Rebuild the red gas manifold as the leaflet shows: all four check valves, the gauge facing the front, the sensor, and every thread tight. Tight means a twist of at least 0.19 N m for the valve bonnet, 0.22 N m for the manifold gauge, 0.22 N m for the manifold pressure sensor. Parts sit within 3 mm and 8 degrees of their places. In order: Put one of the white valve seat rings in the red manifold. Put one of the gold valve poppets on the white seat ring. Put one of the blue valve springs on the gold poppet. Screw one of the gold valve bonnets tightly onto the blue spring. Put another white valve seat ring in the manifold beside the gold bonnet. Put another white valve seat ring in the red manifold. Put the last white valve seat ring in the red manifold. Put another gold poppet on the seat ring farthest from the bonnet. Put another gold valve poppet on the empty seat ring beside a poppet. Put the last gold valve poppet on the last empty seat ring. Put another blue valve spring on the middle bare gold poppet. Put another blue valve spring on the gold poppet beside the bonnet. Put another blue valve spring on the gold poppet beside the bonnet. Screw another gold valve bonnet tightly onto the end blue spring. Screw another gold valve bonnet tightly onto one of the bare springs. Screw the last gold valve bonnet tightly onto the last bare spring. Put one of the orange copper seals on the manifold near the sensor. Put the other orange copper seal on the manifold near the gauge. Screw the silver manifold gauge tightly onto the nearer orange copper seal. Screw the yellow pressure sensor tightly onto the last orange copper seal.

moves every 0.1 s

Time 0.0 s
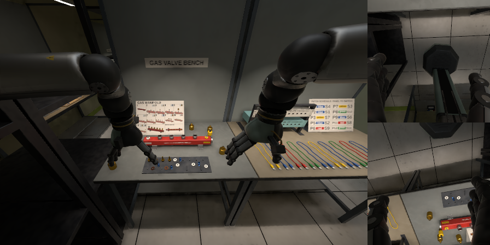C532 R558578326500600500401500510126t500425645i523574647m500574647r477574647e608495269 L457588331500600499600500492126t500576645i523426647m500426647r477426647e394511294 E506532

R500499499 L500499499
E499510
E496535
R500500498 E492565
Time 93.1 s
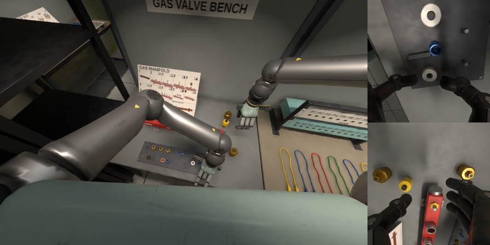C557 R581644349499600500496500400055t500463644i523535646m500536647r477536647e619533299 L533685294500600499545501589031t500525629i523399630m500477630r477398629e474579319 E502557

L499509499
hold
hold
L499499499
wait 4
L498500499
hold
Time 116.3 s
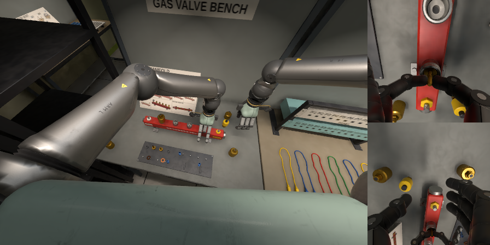C557 R581645349499600500496500400055t500463644i523535646m500536647r477536647e620533299 L531665350500600500520500598004t500513629i523407637m500492631r477410640e471560324 E502557

hold
hold
Lt500499500m500502499r500498499
Lt500500499m500501500r500499500
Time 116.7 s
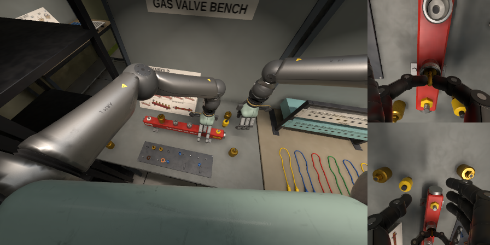C557 R581645349499600500496500400055t500463644i523535646m500536647r477536647e620533299 L531665350500600500520500598004t500513629i523407637m500491631r477410639e471560324 E502557

Lt500501500m500499500
Lt500501500
Lt500501500m500499500
Lt500502500m500498500
L498497499t500506500m500494500
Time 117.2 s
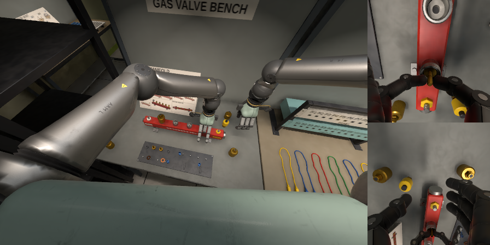C557 R581645349499600500496500400055t500463644i523535646m500536647r477536647e620533299 L531665350500600500520500598008t500515629i523407637m500490631r477411640e471560324 E502557

L498493499i500495496m500493500r500493495
L499486499t500504500r500491493
L496482497t500501500i500493494r500494495
L482484491t500499500i500494494r500496497
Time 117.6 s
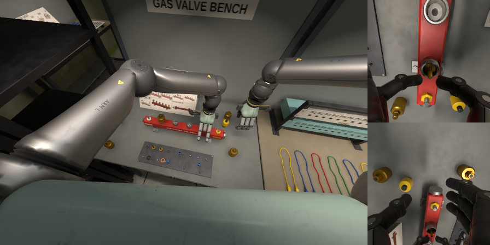C557 R581645349499600500496500400055t500463644i523535646m500536647r477536647e620533299 L531660350500600500520500598019t500520629i523404635m500483631r477406637e469557325 E502557

L466490485i500494494r500495496
L451497480i500496496r500495496
L442503476499500500500i500495496r500496497
L440506474r500496497e445499503
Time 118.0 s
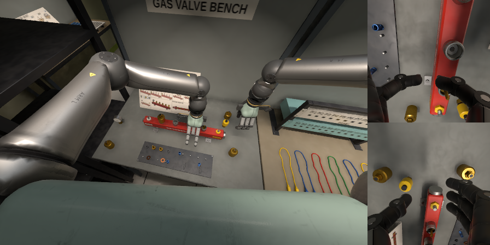C557 R581645349499600500496500400055t500463644i523535646m500536647r477536647e620533299 L512658342500600500520500598018t500519629i523402633m500483631r477403634e447555329 E502557

L440508474i500497497r500496497e446500499
L442511474i500497497r500496496e447502495
L443514475i500497497
L443517476i500497498
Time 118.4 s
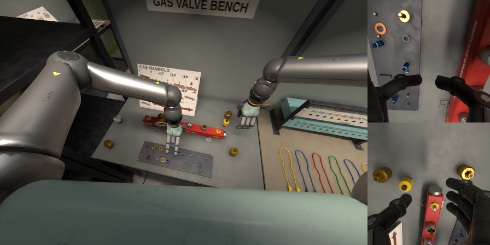C557 R581643349499600500496500400055t500463644i523535646m500536647r477536647e620533299 L487661331500600500520500598018t500519629i523401632m500483631r477399631e423554327 E502557

L446521477
L456521481i500497497r500499499
L467519486i500498498
L483511492
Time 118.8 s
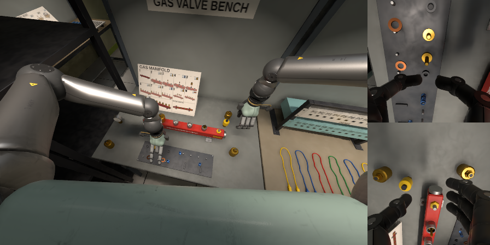C557 R581643349499600500496500400055t500463644i523535646m500536647r477536647e621533299 L468671323500600500521500598018t500519629i523398630m500483631r477398629e407559321 E502557

L495503496
hold
hold
hold
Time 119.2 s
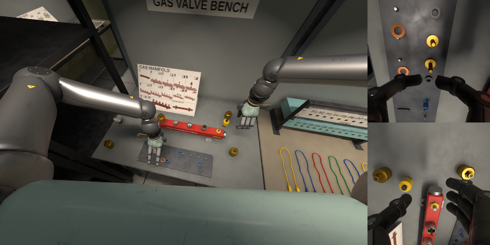C557 R581643349499600500496500400055t500463644i523535646m500536647r477536647e620533299 L466672322500600500521500598018t500519629i523397629m500483631r477398629e405560320 E502557

hold
L499506501m500501499
L499513501
L499515500
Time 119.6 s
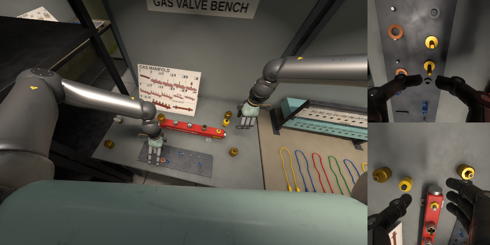C557 R581643349499600500496500400055t500463644i523535646m500536647r477536647e620533299 L466674322500600500521500598018t500519629i523397629m500483630r477398629e406561320 E502557

L499514500
L499511500
L499508498
L499504499
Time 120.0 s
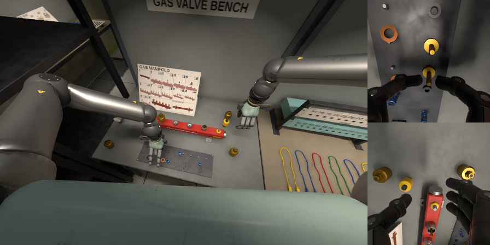C557 R581643349499600500496500400055t500463644i523535646m500536647r477536647e620533299 L466680322500600500521501598017t500519629i523397629m500484630r477398629e406565320 E502557

hold
L500499499
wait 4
L500500499
hold
L500499499
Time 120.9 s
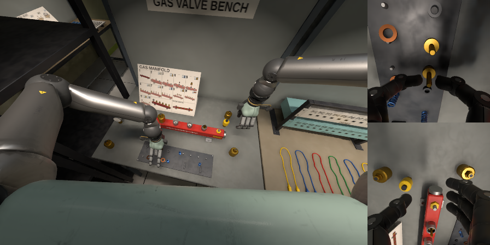C557 R581643349499600500496500400055t500463644i523535646m500536647r477536647e620533299 L466680322500600500521500598017t500519629i523397629m500484630r477398629e407565320 E502557

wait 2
Lt500497500m500503500
Lt500495500m500505500
hold
Lt500496500m500505500
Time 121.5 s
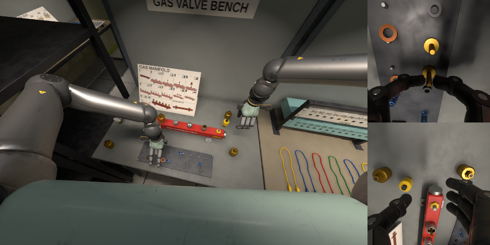C557 R581643349499600500496500400055t500463644i523535646m500536647r477536647e620533299 L466680322500600500521500598009t500515629i523397629m500488630r477398629e407565320 E502557

Lt500497500m500505500
Lt500497500m500505500
Lt500501500m500501500
Lt500499499i500502502m500503498r500502502
L500498500t500499498i500506505r500504504
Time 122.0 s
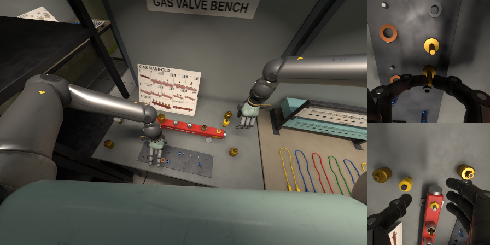C557 R581643349499600500496500400055t500463644i523535646m500536647r477536647e620533299 L466680322500600500521500598005t500514629i523398630m500491631r477398630e407565320 E502557

L500494500t500497498m500504498r500506505
L501486500i500506505r500506505
L503477501i500506505r500506505
L511469506i500507505r500506505
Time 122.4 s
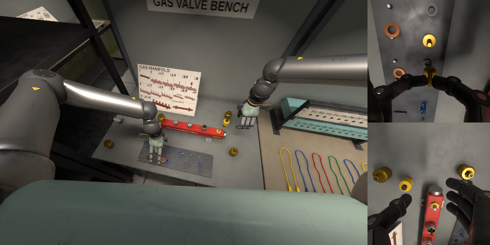C557 R581643349499600500496500400055t500463644i523535646m500536647r477536647e620533299 L467673323500600500521500598004t500513628i523406636m500491630r477405635e406562320 E502557

L522464515i500503502
L533465522m500504498r500501500e529477514
L540470528i500502501
L545475532
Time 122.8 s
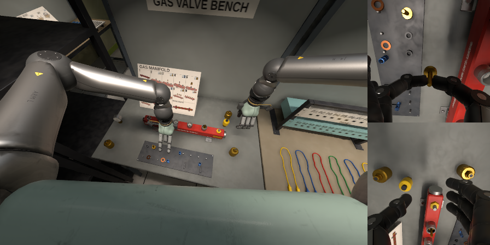C557 R581643349499600500496500400055t500463644i523535646m500536647r477536647e620532299 L483658335500600500521500598004t500513628i523409638m500491630r477410639e417552325 E502557

L547481532
L548486533i500503502
L547490532
L542492529
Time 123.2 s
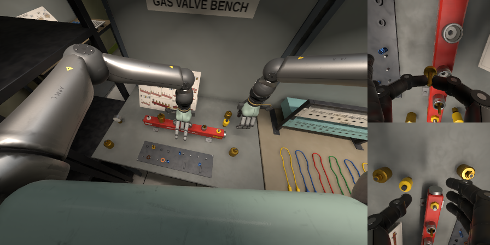C557 R581643349499600500496500400055t500463644i523535646m500536647r477536647e620532299 L503653350500600499520501598004t500513628i523412640m500491630r477411640e438550329 E502557

L534495524
L522497516
L509499506
hold
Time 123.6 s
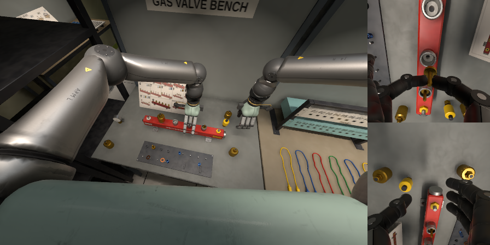C557 R581643349499600500496500400055t500463644i523535646m500536647r477536647e620532298 L511652355500600499520501598004t500513628i523413641m500491630r477411640e450551329 E502557

L497499499
L498499499501500499500
hold
hold
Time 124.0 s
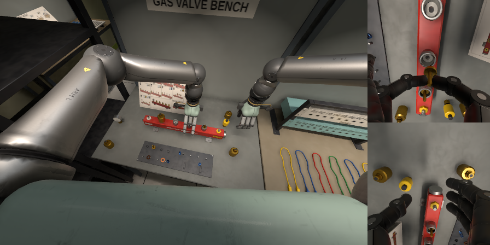C557 R581643349499600500496500400055t500463644i523535646m500536647r477536647e620532299 L511652356500600500520500598004t500513628i523413641m500491630r477411640e450551329 E502557

L496502497
L493505496
L493508496
L495509497
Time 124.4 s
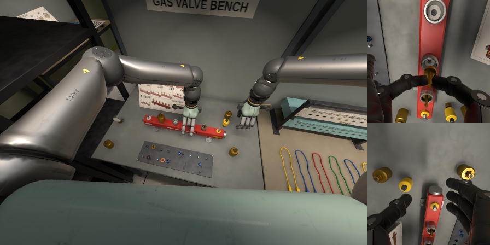C557 R581643349499600500496500400055t500463644i523535646m500536647r477536647e620532299 L510655355500600500520500598004t500513628i523413641m500491630r477411640e448552329 E502557

L497509498
L499508498
L500508498
L499508499
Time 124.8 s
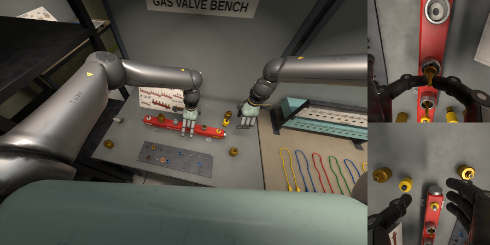C557 R581643349499600500496500400055t500463644i523535646m500536647r477536647e620532299 L509659354500600500520500598004t500513628i523413641m500491630r477411640e448555329 E502557

L498508499
L498508499
L499506499
L500503500
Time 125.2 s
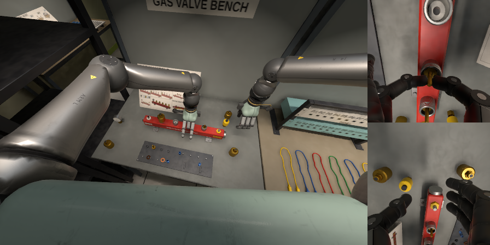C557 R581643349499600500496500400055t500463644i523535646m500536647r477536647e620532299 L509663354500600500520500598004t500513628i523413641m500491630r477411640e449557329 E502557

hold
hold
hold
hold
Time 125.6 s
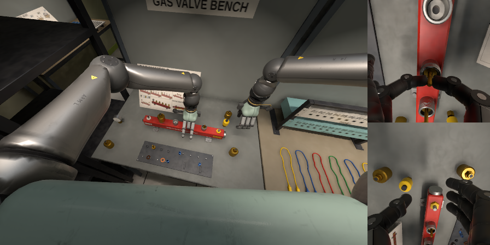C557 R581643349499600500496500400055t500463644i523535646m500536647r477536647e620532299 L509663355500600500520500598004t500513628i523413641m500491630r477411640e449557329 E502557

hold
L498499499
hold
hold
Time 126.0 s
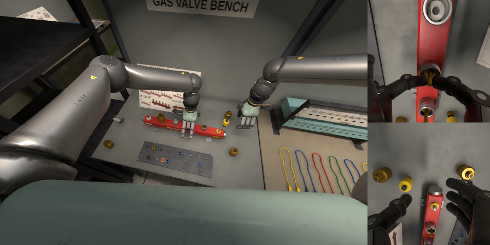C557 R581643349499600500496500400055t500463644i523535646m500536647r477536647e620532299 L509663355500600500520500598004t500513628i523413641m500491630r477411640e449557329 E502557

hold
Lt500499500m500502499r500497498
L499499498500499500500t500499500m500501500r500499500e504498500
Lt500501500m500499500
L499499499500501500500
L498499499t500502499m500499499r500501501
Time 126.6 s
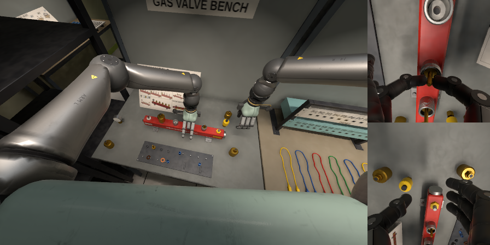C557 R581643349499600500496500400055t500463644i523535646m500536647r477536647e620533299 L509663355500600500520500598006t500514629i523413641m500490631r477411640e450557329 E502557

L498498499500500500500t500502500m500499500r500500501
L498497499t500505500i500499499m500495500
L499494499t500505500i500492495m500494500r500493495
L499487499i500489492r500494496
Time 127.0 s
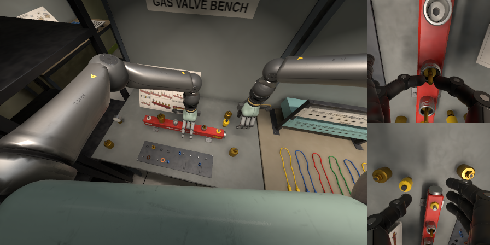C557 R581643349499600500496500400055t500463644i523535646m500536647r477536647e620533299 L509662355500600500520500598014t500518629i523410639m500486631r477411640e450556329 E502557

L496482497t500501500i500489492m500497500r500489492
L486484491i500496496r500492493
L473489484i500493494r500493494
L459497478i500495496r500496497
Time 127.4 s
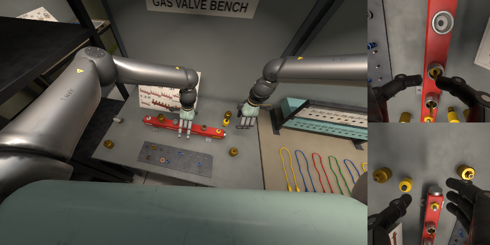C557 R581643349499600500496500400055t500463644i523535646m500536647r477536647e620533299 L503656351500600500520500598018t500519628i523401632m500483631r477402634e441552329 E502557

L451503473r500496496
L447506471r500497497
L449508472e454500490
L449512472r500498498
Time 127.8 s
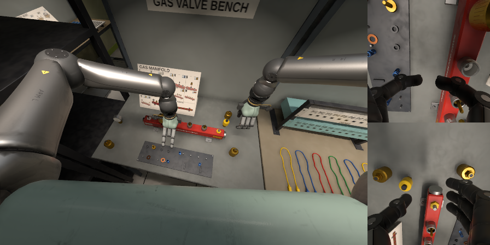C557 R581643349499600500496500400055t500463644i523535646m500536647r477536647e621533299 L482658339500600500520500598018t500519629i523398629m500483631r477399630e419552326 E502557

L453514473
L453519473
L456521476
L463521480
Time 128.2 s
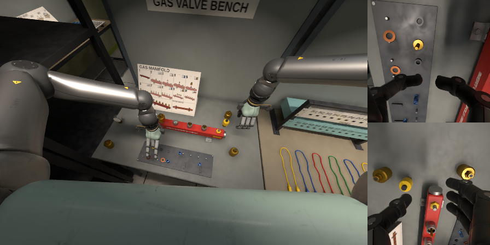C557 R581643349499600500496500400055t500463644i523535646m500536647r477536647e620533299 L462666328500600500520500598018t500519629i523398629m500483631r477398629e400555318 E502557

L474517485
L487510491
hold
hold
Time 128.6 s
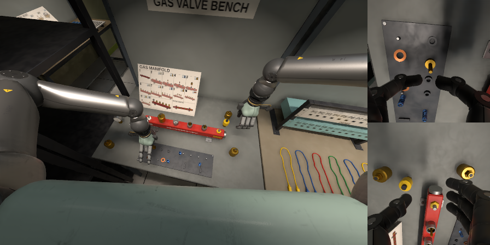C557 R581643349500600500496500400055t500463644i523535646m500536647r477536647e621533299 L455671324500600500520500598018t500519629i523398629m500483631r477397629e395558314 E502557

hold
hold
hold
hold
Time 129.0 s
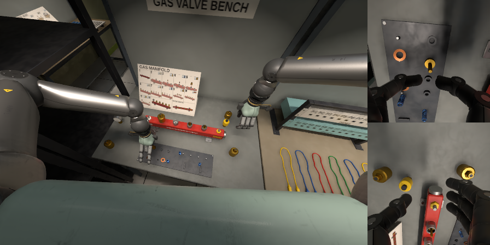C557 R581643349499600500496500400055t500463644i523535646m500536647r477536647e621533299 L455671324500600500520500598018t500519629i523398629m500483631r477397629e395558314 E502557

hold
hold
L500506500
L500513501
L500516500e506508503
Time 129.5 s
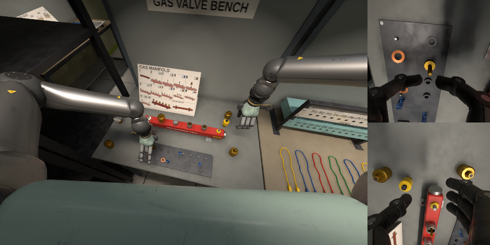C557 R581643349499600500496500400055t500463644i523535646m500536647r477536647e620533299 L455674325500600500521500598018t500519629i523398629m500483631r477397629e396560314 E502557

L500515500e506506503
L500511499
L500508499
L500504499
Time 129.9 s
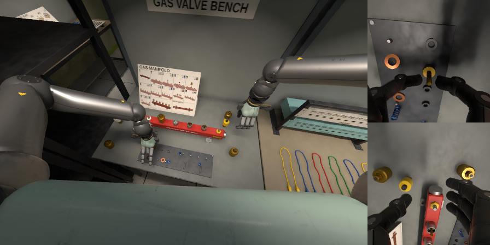C557 R581644349499600500496500400055t500463644i523535646m500536647r477536647e620533299 L455680325500600500521500598018t500519629i523398629m500483631r477397629e397563315 E502557

hold
hold
Lt500498500m500502500
Lt500495500m500505500
hold
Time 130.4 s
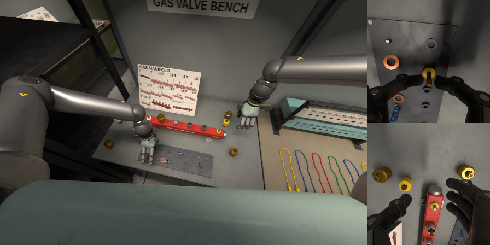C557 R581644349499600500496500400055t500463644i523535646m500536647r477536647e620533299 L455680325500600500520500598013t500516629i523398629m500486631r477397629e397563315 E502557

Lt500496500m500505500
Lt500497500m500505500
Lt500497500m500505500
Lt500496500m500505500
Lt500500499m500502498r500501501
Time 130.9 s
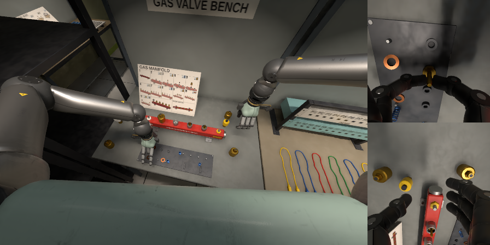C557 R581644349499600500496500400055t500463644i523535646m500536647r477536647e620533299 L455680325500600500520500598005t500513629i523398629m500491631r477397629e397563315 E502557

L500499499t500499499i500503503m500504497r500503503
L500496499t500499498i500506505r500505504
L500490500t500497499i500506505m500505498r500506505
L502480502t500497499i500505504r500506505
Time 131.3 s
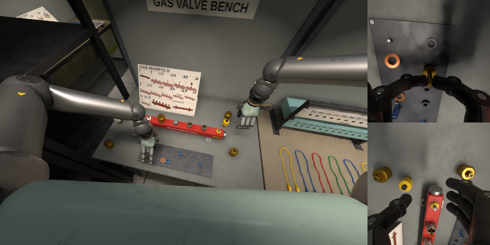C557 R581644349499600500496500400055t500463644i523535646m500536647r477536647e620533299 L455678325500600500520500598004t500513629i523402633m500491630r477402633e397562315 E502557

L507469506i500506504r500506505
L517462516r500507505
L529459527i500505503
L538463537i500505503
